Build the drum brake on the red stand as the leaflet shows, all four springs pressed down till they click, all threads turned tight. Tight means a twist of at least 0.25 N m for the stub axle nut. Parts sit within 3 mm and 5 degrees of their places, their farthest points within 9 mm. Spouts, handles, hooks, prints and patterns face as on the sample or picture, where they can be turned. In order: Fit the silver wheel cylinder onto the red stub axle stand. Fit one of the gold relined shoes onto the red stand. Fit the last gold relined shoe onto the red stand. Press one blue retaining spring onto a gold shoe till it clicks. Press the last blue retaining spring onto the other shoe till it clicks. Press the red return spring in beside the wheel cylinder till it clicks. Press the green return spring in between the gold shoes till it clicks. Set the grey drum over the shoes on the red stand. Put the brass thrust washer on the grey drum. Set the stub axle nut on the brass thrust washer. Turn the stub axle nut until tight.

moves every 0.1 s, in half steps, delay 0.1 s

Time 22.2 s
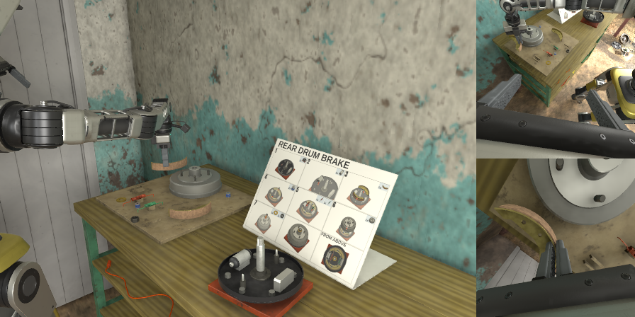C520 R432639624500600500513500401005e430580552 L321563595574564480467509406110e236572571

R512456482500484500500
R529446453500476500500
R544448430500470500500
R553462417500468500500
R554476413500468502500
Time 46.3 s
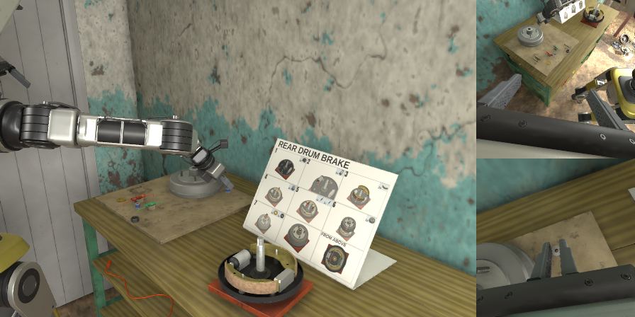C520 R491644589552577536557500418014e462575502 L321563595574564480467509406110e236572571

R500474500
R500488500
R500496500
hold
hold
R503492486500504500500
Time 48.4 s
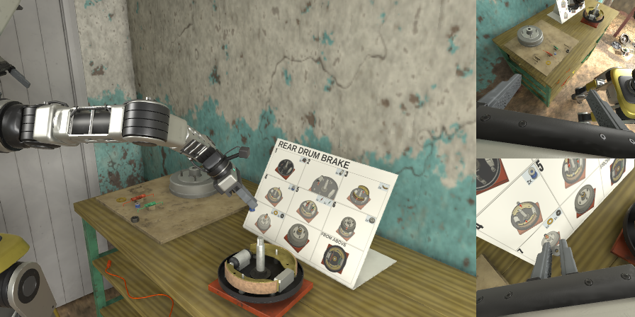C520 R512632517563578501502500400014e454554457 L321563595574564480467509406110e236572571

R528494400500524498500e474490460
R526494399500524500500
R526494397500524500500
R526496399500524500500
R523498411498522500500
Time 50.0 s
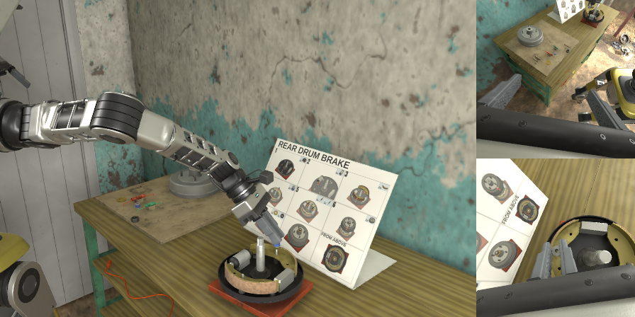C520 R524632474559578479467500406014e446550446 L321563595574564480467509406110e236572571

R500514502
R500514500
R500512500
R500512500
R500512500
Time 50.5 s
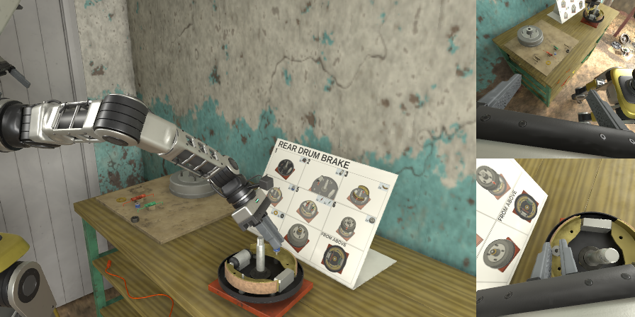C520 R524636475559578479467500406014e447551448 L321563595574564480467509406110e236572571

hold
R500502500
hold
hold
R500500500500500500510
R500500500500500500509
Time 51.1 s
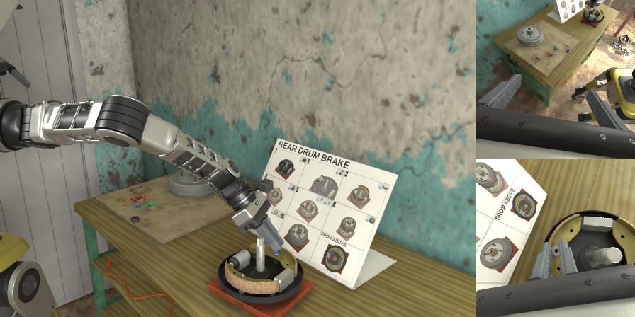C520 R524637474559578479467500406025e447552448 L321563595574564480467509406110e236572571

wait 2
R500498500
R500492500
R500486500
R500488500
R500496500500500500483
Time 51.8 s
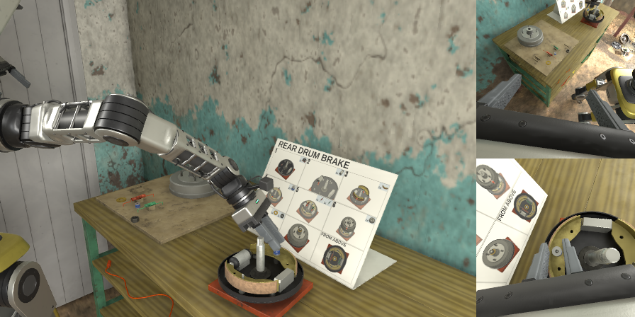C520 R524635475560578479467500406023e447551447 L321563595574564480467509406110e236572571

hold
R500502500
R500504500
R500508500
R500514500
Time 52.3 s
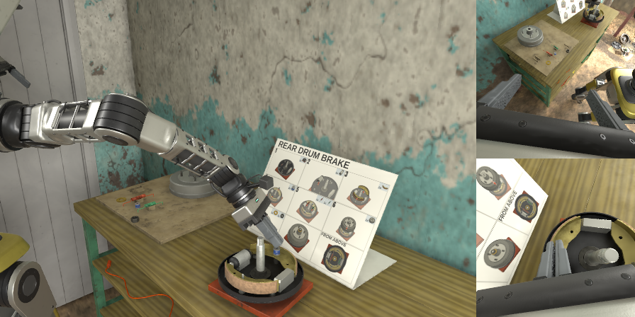C520 R524635475560578479467500406003e447551448 L321563595574564480467509406110e236572571

R500520500
R500522500
R502530500
R502536500
R502542500
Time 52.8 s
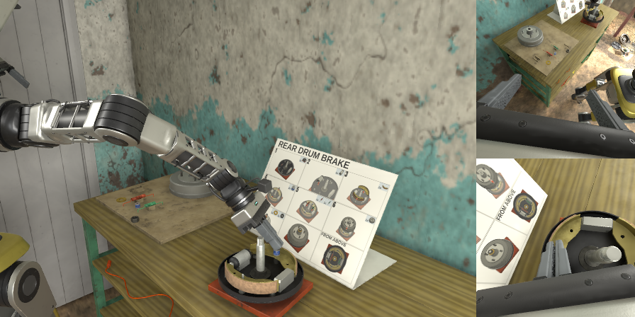C520 R524637474561576479467500406003e448552448 L320563595575563480468509406110e235572571

hold
R502544500
hold
hold
R502524500e502510500
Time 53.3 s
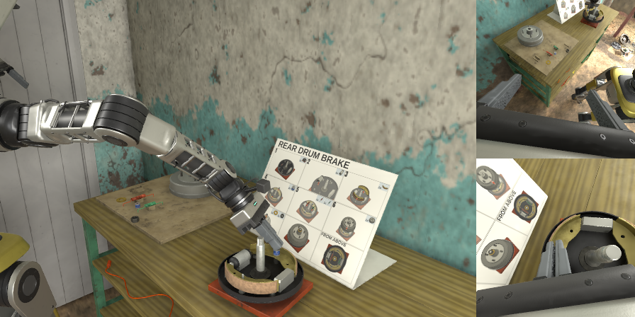C520 R524637474562575478466501406003e448552448 L320563595575563480468509406110e235572571

R502504502
R494490511
R482480525502498502500
R459476548502492502500
R442480571500484502500
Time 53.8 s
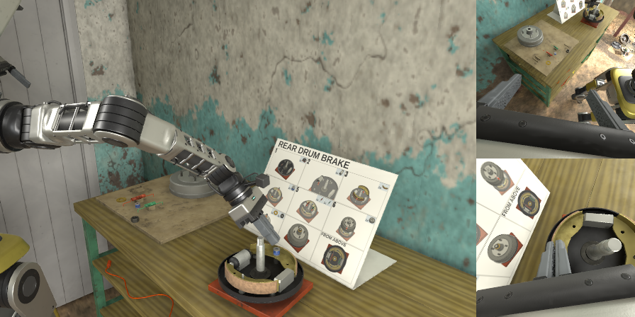C520 R519633480560578481469500405003e446551446 L321563595574564480467509406110e236572571

R433488582500480502500
R431492583500480502500
R429494583500480502500
R428496585500478502500
R429498583499478504500
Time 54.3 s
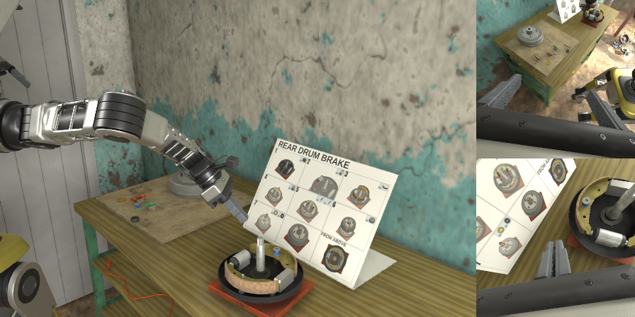C520 R500631503561579492488499401003e447550448 L321563595574564480467509406110e236572571

R427498580499480504500e520518521
R427500582500480502500
R427500582502478502532
R425500580502478502500
R424500578500480502500
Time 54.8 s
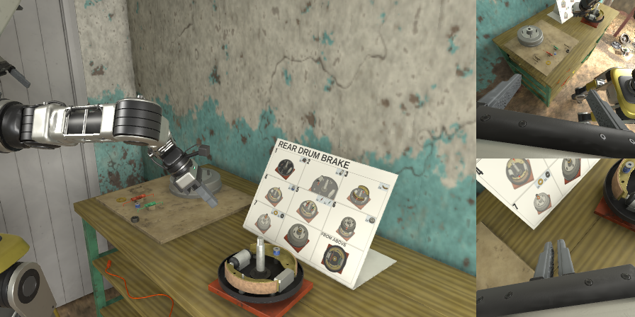C520 R479630525560580504509499400035e454555458 L321563595574564480467509406110e236572571

R424502578500480502500
R423502580500480502500
R422502577500480502500
R420502575500480502500
R418504574500478502500
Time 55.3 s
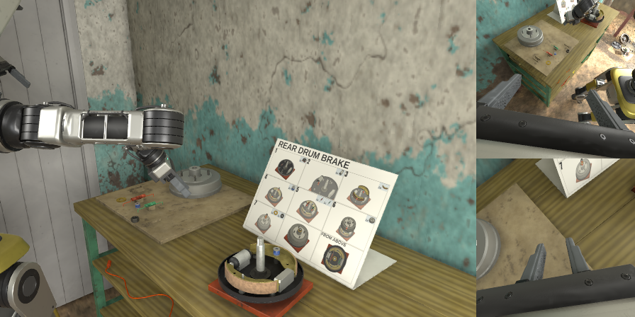C520 R458630546557581515527499404035e462565478 L321563595574564480467509406110e236572571

R416504574499478504500
R417506572501480504500
R416508568502480502500e492534601
R413510563500478502500
R412514559500480502500
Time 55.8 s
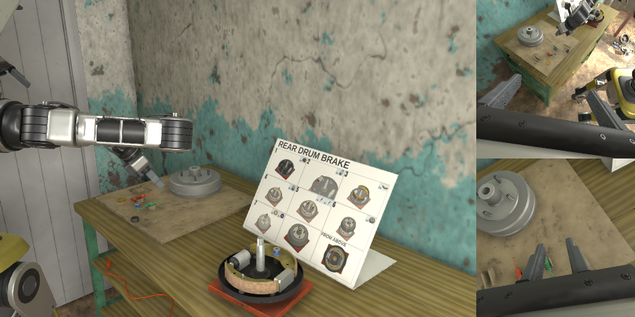C520 R434632565551582526546499411035e461575505 L321563595574564480467509406110e236572571

R417522543500482502500
R431526526500484502500
R455526509502488502500
R480522500
R494512499500496500500
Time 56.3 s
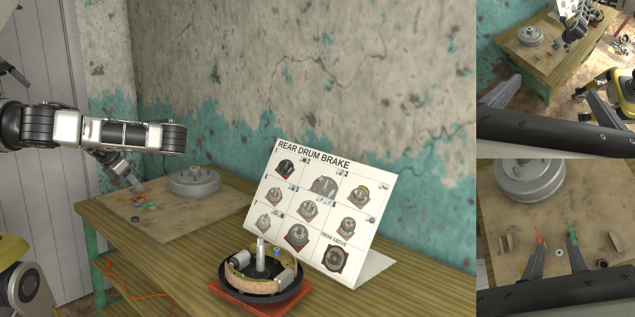C520 R418638571546583532556500417035e456583519 L321563595574564480467509406110e236572571

R498504500
hold
hold
R500526500500500500490
R500548500
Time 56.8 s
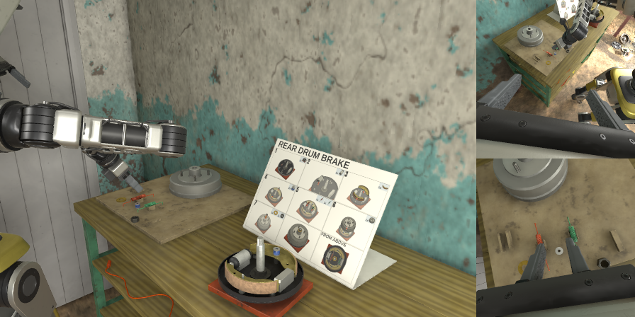C520 R418641571546583532557500418025e456584519 L321563595574564480467509406110e236572571

R500550500e495514505
R500540500
R500528500
R500520500
R500512500
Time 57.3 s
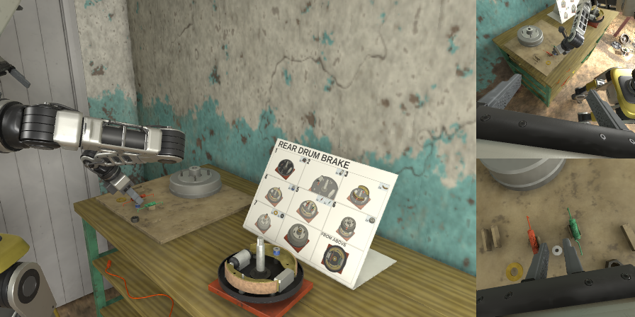C520 R418651571546583532557500418025e454588520 L321563595574564480467509406110e236572571

hold
R500500500
R500500500500500500476
hold
hold
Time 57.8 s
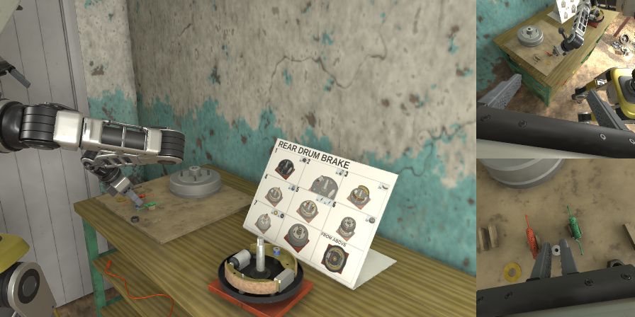C520 R418651571546583532557500418015e454588520 L321563595574564480467509406110e236572571

hold
R500498500
R500488500
R500476500
R500464500
R500456498
R500462500
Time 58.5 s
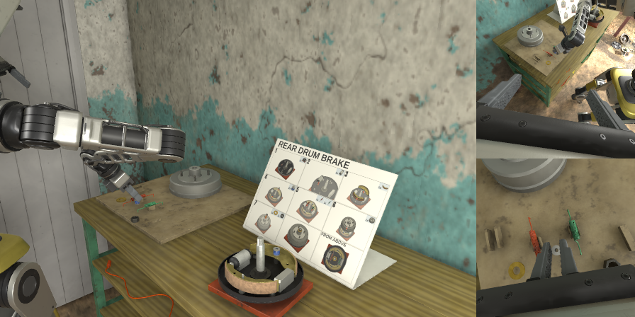C520 R418645571546583532557500418015e455585519 L321563595574564480467509406110e236572571

R500474500
R500486500
hold
hold
hold
R516494501500504500500
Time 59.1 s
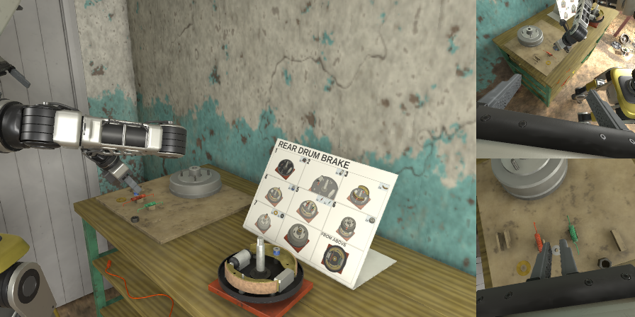C520 R418640570546583532557500418015e456584519 L321563595574564480467509406110e236572571

R535486499500510500500
R559480482500518500500
R578476464500528500500
R583476446500532500500
R581478438500532500500
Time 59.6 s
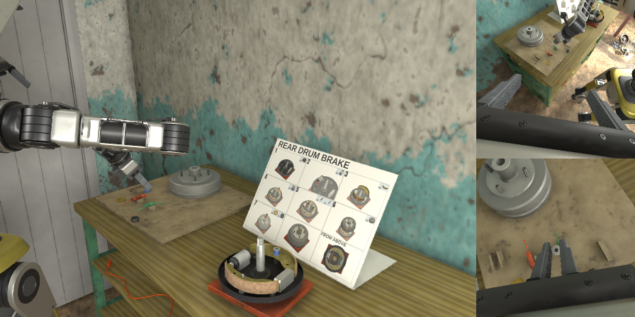C520 R433636565551583524543500410015e461577506 L321563595574564480467509406110e236572571

R578480433500532500500
R575480430500532500500
R571482427500532500500
R568482425500532500500
R566482422500530500500
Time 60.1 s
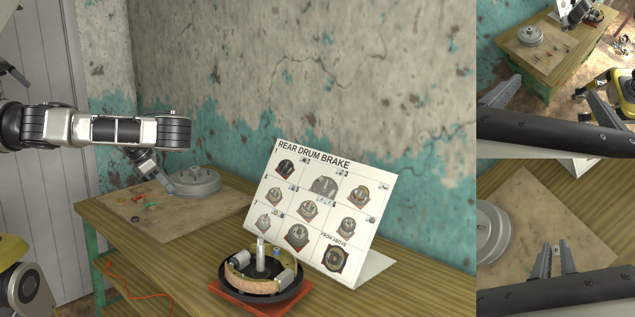C520 R453630547555583508514500401015e463566482 L321563595574564480467509406110e236572571

R565482420498530500500
R563482419498532500500e477470425
R561484419500532498500e471476424
R559486417500532498500
R558486414500532500500
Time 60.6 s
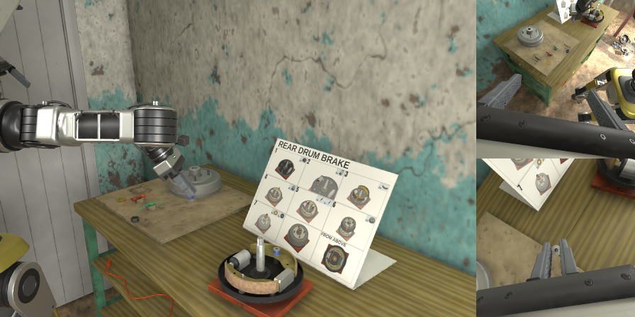C520 R471626525555583492484500401015e456557461 L321563595574564480467509406110e236573571

R556484414500532500500
R554486413498532500500
R552488413498532500500e467486454
R550490413500530500500
R548492410500530500500
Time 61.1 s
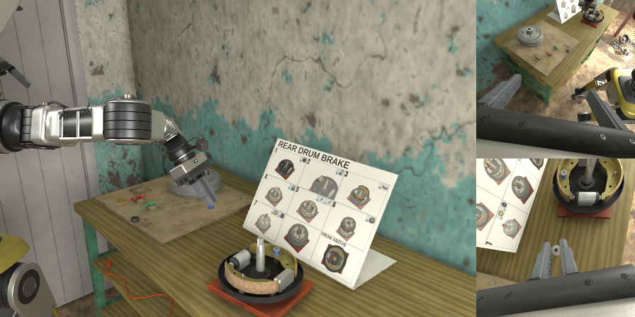C520 R486622501550583475455500411015e446552446 L321563595574564480467509406110e236572571

R547492408500532500500
R542494409500532500500
R541494407498532500500e476496476
R537498406498532500500e480502479
R531504404500532500500e481502482
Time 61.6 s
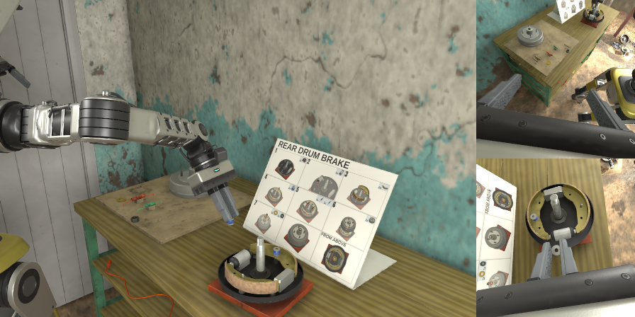C520 R499620475540583461431500428015e439550439 L321563595574564480467509406110e236572571

R525512405500530500500e486502487
R518520406500530498500e486504487
R508534424500522498500e490506490
R498542444500514500500e495512493
R497538469
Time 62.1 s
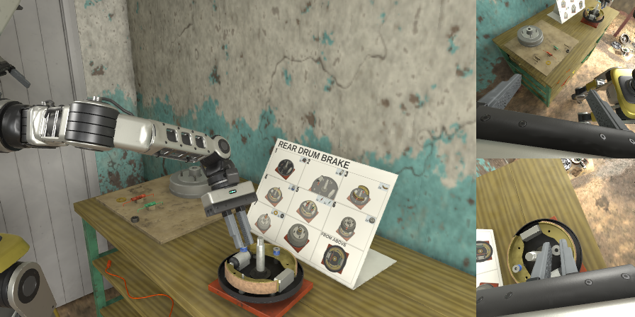C520 R504626452529583453415500448015e436552436 L321563595574564480467509406110e236572571

R496528489
R498514500
hold
hold
R500506500
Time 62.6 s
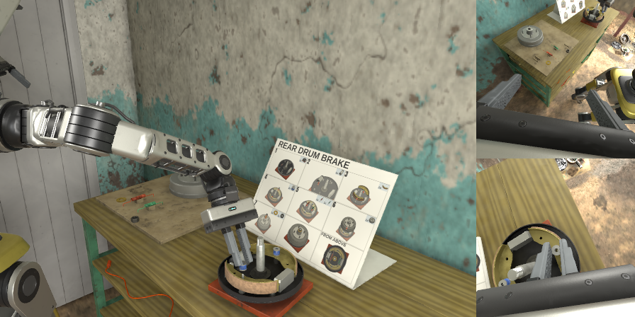C520 R503631449529583452414500449015e437553436 L321563595574564480467509406110e236572571

R500512500
R500514500
R500512500
R500512500
R500512500
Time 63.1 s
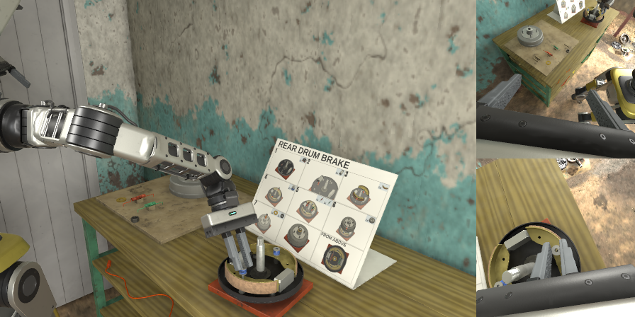C520 R503635449529583452414500449015e438554437 L321563595574564480467509406110e236572571

R502512500
R502512500
R500508500
hold
hold
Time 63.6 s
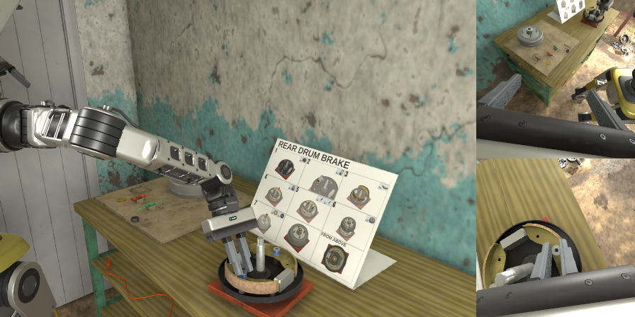C520 R503637449529583452414500449015e439554437 L321563595574564480467509406110e236572571

R500500500500502500510
R500500500500502500508
hold
hold
R500498500
R500490500
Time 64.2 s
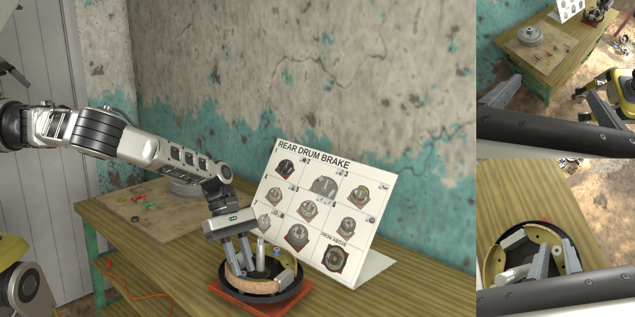C520 R503637449528583452414500450023e439554438 L321563595574564480467509406110e236572571

R500484498
hold
R500496498500500500484
R500500500
R500502500
